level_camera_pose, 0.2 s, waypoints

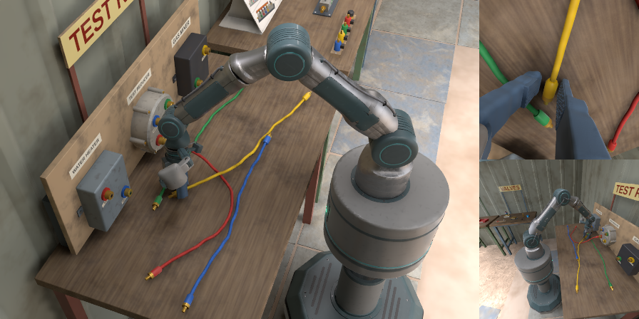R -178 1239 1030, 1 98 -19, 44 -17 -88, 29. Base. Camera 1259, 0 73 69, 100 0 0
R456810508501598481544483412029 B500500500

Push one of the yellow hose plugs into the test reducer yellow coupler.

R456810507501598482544483412029
